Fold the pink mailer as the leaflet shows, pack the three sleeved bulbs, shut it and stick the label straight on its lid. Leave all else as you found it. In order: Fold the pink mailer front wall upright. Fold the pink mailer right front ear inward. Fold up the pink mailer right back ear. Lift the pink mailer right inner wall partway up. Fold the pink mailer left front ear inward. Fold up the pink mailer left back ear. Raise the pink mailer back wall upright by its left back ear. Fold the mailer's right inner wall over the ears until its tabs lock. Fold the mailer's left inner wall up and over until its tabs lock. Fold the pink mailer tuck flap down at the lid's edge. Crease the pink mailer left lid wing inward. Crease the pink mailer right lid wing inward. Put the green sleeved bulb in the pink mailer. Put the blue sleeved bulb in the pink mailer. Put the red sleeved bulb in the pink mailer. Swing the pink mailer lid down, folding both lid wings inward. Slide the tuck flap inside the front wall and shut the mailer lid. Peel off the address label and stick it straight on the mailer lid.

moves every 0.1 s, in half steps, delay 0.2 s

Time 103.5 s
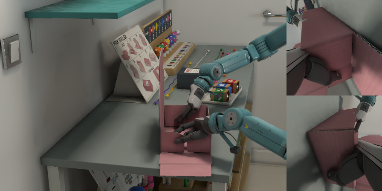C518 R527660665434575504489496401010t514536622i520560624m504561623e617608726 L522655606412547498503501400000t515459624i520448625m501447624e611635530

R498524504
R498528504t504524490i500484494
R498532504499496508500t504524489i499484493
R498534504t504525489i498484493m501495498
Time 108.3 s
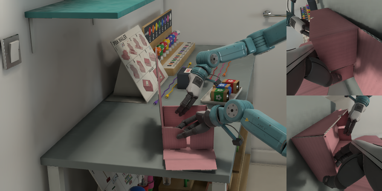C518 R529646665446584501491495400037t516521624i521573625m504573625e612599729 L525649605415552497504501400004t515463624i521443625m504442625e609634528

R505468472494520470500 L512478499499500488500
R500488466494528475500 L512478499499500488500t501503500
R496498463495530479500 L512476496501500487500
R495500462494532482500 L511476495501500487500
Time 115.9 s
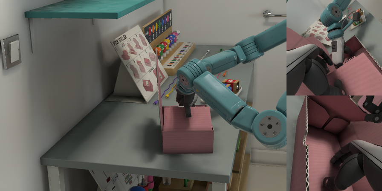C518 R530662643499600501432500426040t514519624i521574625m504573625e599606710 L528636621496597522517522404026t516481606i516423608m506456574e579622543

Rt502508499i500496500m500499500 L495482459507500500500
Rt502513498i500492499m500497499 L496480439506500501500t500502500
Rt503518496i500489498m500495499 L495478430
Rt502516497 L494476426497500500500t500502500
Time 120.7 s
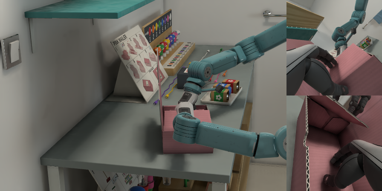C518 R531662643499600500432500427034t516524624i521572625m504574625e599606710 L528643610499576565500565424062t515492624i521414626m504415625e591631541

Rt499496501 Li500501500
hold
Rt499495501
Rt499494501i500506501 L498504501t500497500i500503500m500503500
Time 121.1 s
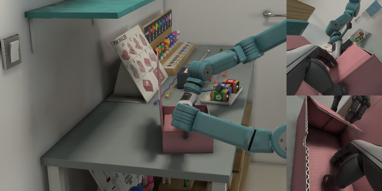C518 R531662643499600500432500427035t516523624i521573625m504574625e599606710 L528644611500582557500557418062t515492624i521415626m504415625e590630540

L498508504487502499500t500495500i500505500m500505500
Rt498493501 L496514505476502500500t500495500
L495516503468502500500t500501500i500505500m500505500
Rt498493501 L498518504468502500500t500502500i500505500m500505500
Rt498492501 L497518502470500506500i500505500m500505500
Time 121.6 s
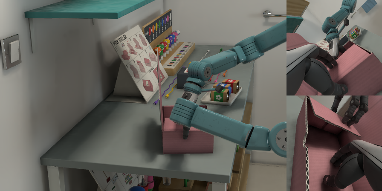C518 R531662643499600500432500427036t516523624i521574625m504574625e599606710 L528646611500589545499545411055t515489624i521420626m504417625e587628540

L498518501472498512500i500505500m500505500
Rt498491501 L498518501472498515500t500498500i500501500m500501500
L497520500473498517500t500492500i500504500m500501500
Rt498491501 L496522498478498521500t500491499i500505499m500501499
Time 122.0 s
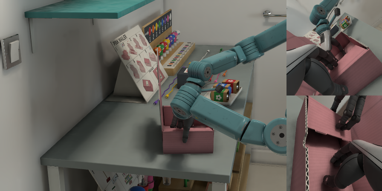C518 R531662643499600500432499427037t515522624i521574626m504574625e599606710 L527650611493597525497525403052t515490624i521423626m504422625e585626539

Rt498490501i500504501 L496522498483496524500t500492499i499506499m500502499
L495520496485496528500t500495500i499506500m500503500
L495520496486496529500t500497500i499505500m500503500
Rt498490500 L497518495491498529500t500497500i500506499m500503500
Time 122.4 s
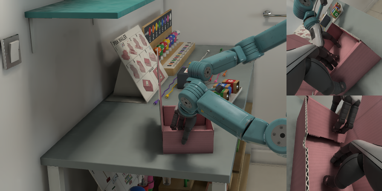C518 R531662643499600500432499427037t515522624i521574626m504574625e599606710 L526653610475596511496511401040t515481624i521427625m504424625e587627537

Rt498489500i501504500 L497518495496498530500t500496500i500506499m500504500
L495518493498498528500
L497518492498498528500t500497500i500505500m500503500
L497516492499498526500t500496500i500506500m500503500
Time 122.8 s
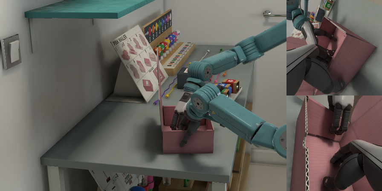C518 R531662643499600500432499427041t515518624i521574625m504574625e599607710 L525656609455589507496506400032t515477624i521431625m504429625e593630534

Rt499494501 L497514495501498522500t500495499i500506499m500503500
Rt499496501 L495514496501500522500t500494499i500507499m500504500
L494514495499500520500t500494498i500509498m500504499
Rt500497501i500502500 L495516493499498513500t500494499i500509498
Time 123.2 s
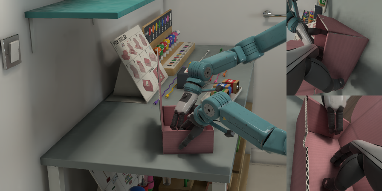C518 R531662643499600500432499427043t514517624i521575625m504574625e599606710 L525658608440580507496506400024t515472623i521433625m504432625e599632531

Rt500497501 L495518493t500495499i499510498m500503499
Rt500498501 L495520493t501495499i499511498
Ri500500501 L495520493498500501500t501494499
L495522493t502493498i500512497
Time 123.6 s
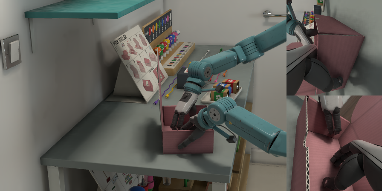C518 R531662643499600501432500427042t514518625i521576625m504574625e599606710 L525659608435576507496507400020t515469623i521433625m504434624e602633531

Rt501499501 L494524492t502491498
Ri499500500 L494526492494498499500i500513496m500503499
R503526505t501500500 L494528492496498501500t502490497
Ri500499499 Lt502489497i500514496m500504499
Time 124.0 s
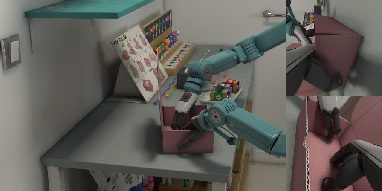C518 R531662643499600500432500427042t514518625i521575626m504574625e599606710 L525659608433574508496507400020t514469623i520433625m504435624e603633531

Rt502500500 L494526492t503488496i500515496
Rt502501500i500498499 Lt503487496
Ri500498500
Rt502501500i500498500 Lt503485495i500517495m501505498
L494528492
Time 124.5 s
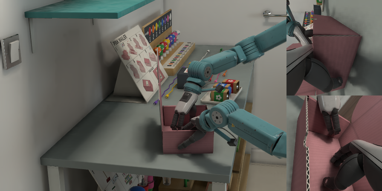C518 R531662643499600501432500427041t514518624i521574625m504574625e599606709 L525659608432573508496507400019t514469622i520434625m504435624e604633531

Rt502502500 L496532491496500498500t504483494i500518495
Rt502503501i500498501 L495536489
L495538489493498497500t504481493i501519494m500506498
hold
Rt502503500i500498500 Lt504480493i501521494m500507498
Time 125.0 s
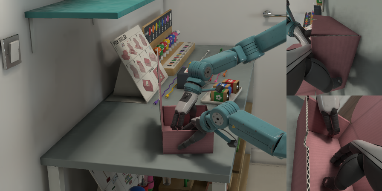C518 R531662643499600500432500427040t514519625i521574626m504574625e599606710 L525659608431572508496507400019t513468622i520433625m504435624e604633530

Rt503504500 Lt504479493
L495538489495500496500t505478492i500522493
Ri500497499 Lt505477491m501508497
Lt505476491i499523492
Rt503504499 L495536489
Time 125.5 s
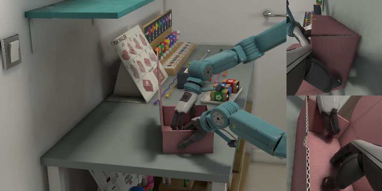C518 R531662643499600500432500427040t515519625i521574626m504574625e599606710 L525659608430571508496508400019t513468622i521433625m504435624e605633530

Rt503504499i500501500 L495524489493500493500t505474490i500524491m500509497
L495514489494500492500
L495512489t505473489i500526491
Ri500503500m500499500 L496514491t505472487i499526490m500510496
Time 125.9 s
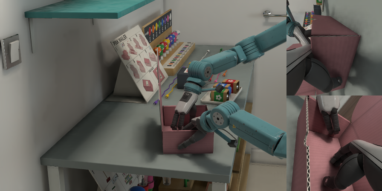C518 R531662643499600501432500426038t515519624i521571625m504574625e599606710 L525659608432573508496507400018t514468622i521433625m504435624e604633530

Ri500503501
Rt502505500i500504501 Lt504472487i498525490
hold
Rt502506500i500505501m500500501
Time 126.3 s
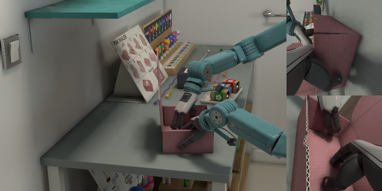C518 R531662643500600501432500426038t515519624i521571625m504573625e599606710 L524659607432573507496507400011t515465621i523438624m504438623e603633530

Lt504471486i500522491m501509497
L498516497t505470485i500525490m501511497
Ri500505501m500501500 L498520497
Rt502506500i500506501 L499524498t504469485i495520492m500509498
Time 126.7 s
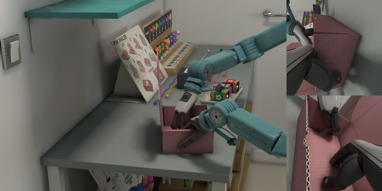C518 R531662643499600501432500426038t515519624i521571625m504573625e599606710 L524659607433574507497506400007t515464621i525442624m504441622e603633530

L498526497498502501500
Rt502506500 L498530497498502504500t506469485i499522490m500508497
Ri500506501 L498536497
L498538497
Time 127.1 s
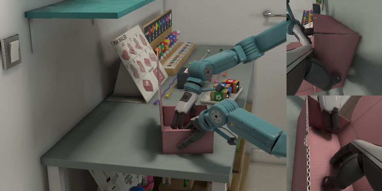C518 R531662644499600501432500426038t515520625i521572625m504574625e599606710 L525659607433574506498506400004t513463622i522445624m504444623e603633530

L495538496498502504500
hold
Ri500506501
hold
hold
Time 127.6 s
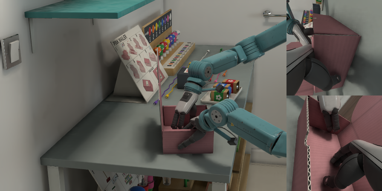C518 R531662644499600501432500427038t515521625i521573626m504574625e599606710 L525659607434575506498506400004t512464622i520445624m504444623e603633531

Ri500507500 L495524496498502504500
Rt503504499 L495514496e507504500
L496510498501502504500e510504500
L496510498501502504500
Rt502505500i500504501
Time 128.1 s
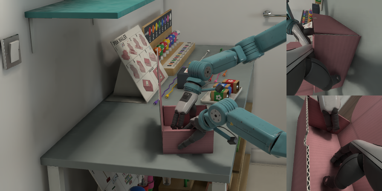C518 R531662644500600501432500426039t515520624i521575625m504573625e599606710 L525660607434575505498505400003t512463622i520445624m504444623e603633531

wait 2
Ri500504501 L496518498501502504500t506475489i500518491m501506497
Ri500503501 L496524498502502506500t505479492i500515493m501505498
L496528498t505482493i500513494m501504498
L496532498t505484494i500511495m500503499
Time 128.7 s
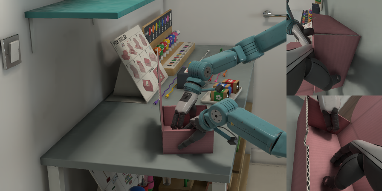C518 R531662644499600500432500426039t515520624i521574625m504574625e599606710 L525659607433574505498505400003t513463622i520445624m504444623e604633531

Lt505485495m500502499
Ri501503500 Lt505486496i500510496
Rt502506499 Lt504487496i500509496
Ri501502500
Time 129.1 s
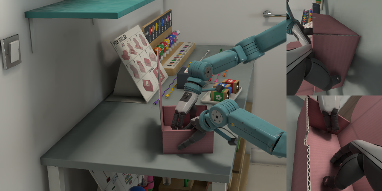C518 R531662644499600500432500427039t515520624i521574626m504574625e599606710 L525660607434575505498506400004t512464622i520445624m505444623e604634531

Lt504487496i500508497
Lt503492498i500505498m500501500
Rt501506500i500501501 L498530497499504508500t501498500i500501500m500501500
L498532497t500501500i500499500m500499500
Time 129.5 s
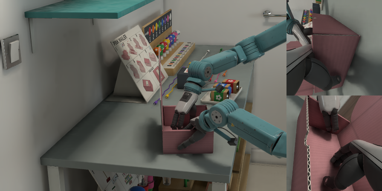C518 R531662644499600500432500427039t516520624i521575625m504574625e599606710 L525660607434575506498506400004t512464622i521445624m505444623e604634531

Ri500501501 L497534495t500501500i500498500m500498500
L497538495t500501500i500498500m500497500
Ri500501500 L497540495t500501499i500497500m500497500
L498542494499502508500t501504500i500493500m500495500
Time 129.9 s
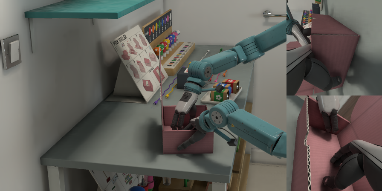C518 R531662644499600500432499427039t515520625i521574626m504574625e599606710 L525660607433574506497506400009t512467623i521444624m505442624e604633531

Ri501500500 Lt502506501i500492501m500494501
Lt503506501
Lt502502501i500496501m500497501
hold
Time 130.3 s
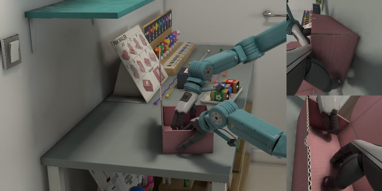C518 R531662644499600500432500427039t515520625i521574626m504574625e599606710 L525660608434575506498506400020t513472623i521436625m505436624e604633531

Ri500499500 Lm500499501
L497542492
L496544491
L496546491
hold
Rt501507499i500498500
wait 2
Ri501498500 L494522492497502507500t500504500i500496500m500496500
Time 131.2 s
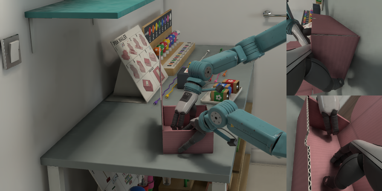C518 R531662644499600500432500427039t515520624i521574626m504574625e599606710 L525660608434575506498506400024t515473624i521434625m504434625e603633531

L495494493497502502500t500510500i500490500m500490500
Ri501497500 L495464496500504497500t500514500i500485500m500485500
L500434500503504490500
L507420503502502479500e457480506
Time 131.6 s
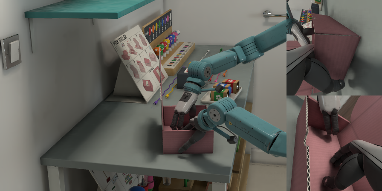C518 R531662643499600500432500427039t516520624i522573625m504574625e599606710 L525657607437578505497504400042t515482624i521424626m504424626e601632531

L512418504500502468500e446478514
Ri500499500 L512422499503502463500e443472513
Rt500503500i499500500 L508428494506502464500e449472511
L497440490516500467500
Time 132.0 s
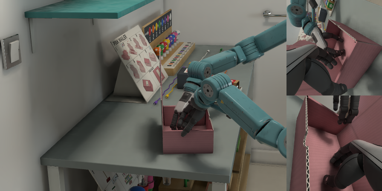C518 R531662643499600500432499427034t516524624i522572625m504574625e599607710 L528641607455589507497506400054t515487624i521418625m504418625e590627532

Rt499501500i500501500 L488450486524496471500
Rt500499500 L480460482528494473500
Rm500499500 L477464482529494475500
Rt500498501 L477466482529494475500
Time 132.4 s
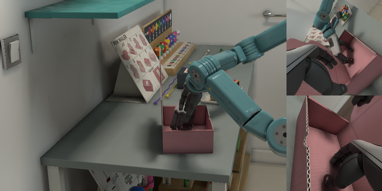C518 R531662643499600500432499427033t515525624i521572625m504574625e599607710 L527629604475595520502522402054t515488624i521418625m504418625e584624533

Rt499497501i500502500 L477464482529494475500
Rt499496501 L477464482528492478500
Rt499495501 L480466482528492478500
Ri501502501 L480466482530494476500
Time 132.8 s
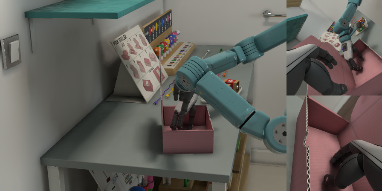C518 R531663643499600500432499427034t515524624i521572625m504573625e599607710 L524621601490591540512541409054t515488624i521418625m504418625e583622533

Rt499494501 L477468482529494475500
Rt499493502 L478468483529494475500
L477468485527492476500
Rt499492502i500503501 L474472487526492474500
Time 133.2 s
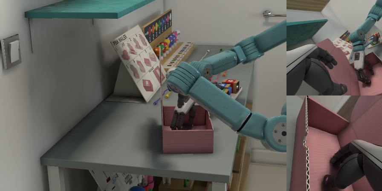C518 R530662643499600500432499427034t516524624i521572625m504573625e599607710 L520613598504581558524556421054t515488624i521418625m504418625e581621534

Rt499491501 L470478492525492473500
L464484498524490471500
Rt500490501i500503500 L461488501521490471500
Rt500490501 L458490503519490472500
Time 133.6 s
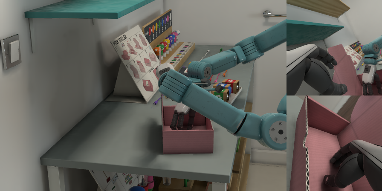C518 R530662643499600500432499427034t515523624i521572626m504573625e599606710 L515607596515567573541563434054t515488624i521418625m504418625e579620537

Rt500489501 L462492505518490473500
L475496503510494483500
Rt500488501
L498500501500498500500
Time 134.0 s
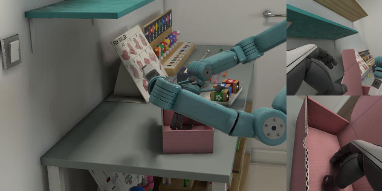C518 R530662643499600500432500427035t515523624i521573625m504573625e599606709 L508604597521555581556561444054t515488624i521418625m504418625e575618540

Rt500487501
L498502501
Rt500487501
Rt500486501
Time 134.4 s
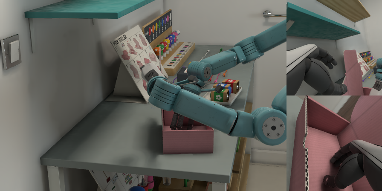C518 R530662642499600500432500427036t515522624i521573625m504573625e598606709 L508604597520554581556561445054t515488624i521418625m504418625e576618540

hold
Rt500486501 L500504503
Rt500485501i499502501
L498502501
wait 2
Ri500502500 L499502523
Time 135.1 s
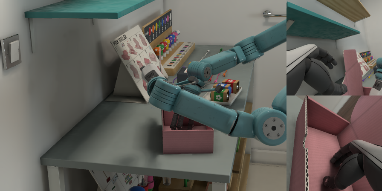C518 R530662642499600500432499426040t515518625i521573626m504573625e599606709 L508604597520554581556561445054t515488624i521418625m504418625e576618540

Rt500493500 L500502544
Rt501496500 L499500557
Rt501498500 L497500558
Rt501500500 L500502559
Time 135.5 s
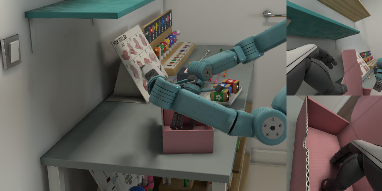C518 R531662643499600500432499426046t515512625i521574626m504573625e599606710 L508604603521555581556561445054t515488624i521418625m504418625e575619544

Rt501502500i500501500 L501502556
Rt501503500 L500500544500500510500
Rt501505501 L502498530501500522500
Rt501506501i500499500 L503498515502500530500
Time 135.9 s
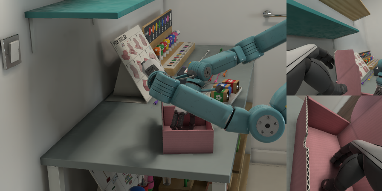C518 R531662643499600500432499426046t515513624i521575625m504573625e599606710 L509604615520555581556562445054t515488624i521418625m504418625e575620550

Rt500507500 L505498507503500535500
Rt500508500i500498500 L506496501501500536500e510508486
Rt500509499i500497499 L504498499501500536500
Rt501510499i500496500 L506500498501500536500
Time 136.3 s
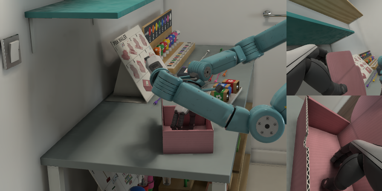C518 R531662643500600501432500427046t515514625i521576625m504573625e599606710 L509603618507557582540574445054t515488624i521418625m504418625e577622550

Rt501511499 L507500500501500536500t500501500
Rt501512499i500496500m500501500 L510502500501500536500
Rt500512499 L513506501501500536500
L514508500501500536500
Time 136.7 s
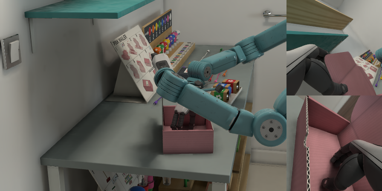C518 R531662643500600500432500427042t515517625i521575625m504573625e599606710 L511603618492556582519582446055t517489624i521418625m504418625e580624550

Rt500509499i500496500 L513510501502502538500e517512490
L513514501502502538500t495500501i501501500e517510483
L511516502501500539500t493500501i501502500e517512490
Rt500504499i500496499 L511518502501500539500t492501500
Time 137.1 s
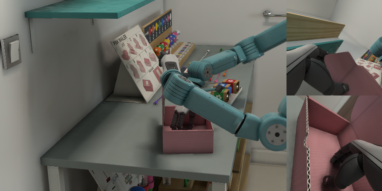C518 R531662643499600500432500427036t515523624i521574626m504574625e599606710 L514603618477551583497585447055t520488624i520417625m504418625e584627548

Rt500502499 L510520500501500539500t491501500i501503500
Rt501500500 L508524501501502539500t491502499
Rt500499501i500496500 L507530503499502537500t491504499e516510498
Rt500498501 L506538501501500536500i502504500e515508490
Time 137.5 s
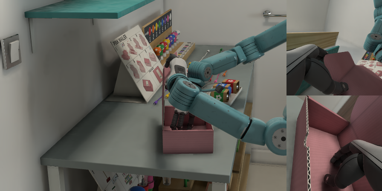C518 R531663643499600500432499427033t515525623i521574625m504574625e599607710 L517605617464542583474581448052t518485625i520417625m504418625e588630548

Rt500497501 L506542501499500537500t492507500e517508496
Rt500496501 L504542502499502537500t494509500i502505500e513508505
Rt500495501 L504538502499502537500t495510500e509506499
Rt500494501 L501536502499500537500t497511500e506504491
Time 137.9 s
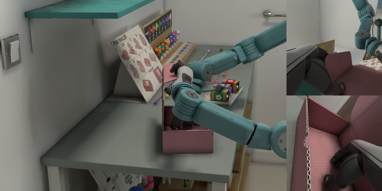C518 R531662643499600500432499427034t515525624i521573625m504574625e599607710 L519610617454530583454572448050t513482624i520417625m504418625e591632548

L501532502500500534500t498511500i502504500e505502494
Rt501493502 L500522500498502521500t499510500
Rt501492502 Lt500508500
L496508501498500501500t501507500
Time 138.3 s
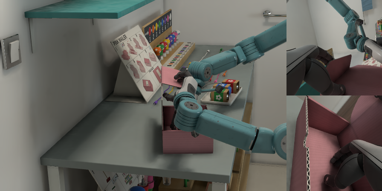C518 R530662643499600500432499427034t515524624i521572625m504574625e599607710 L520615618448517584437559449055t511489624i521418625m504418625e593633547

Rt500490501i500499500 Lt502506499
Rt500489501 Lt503498500i500504500m500502500
Rt500488501 L497506495498500497500t503488499i499508499m500504499
Ri500501500 L497500475497500485500t503480498i499513498m500507498
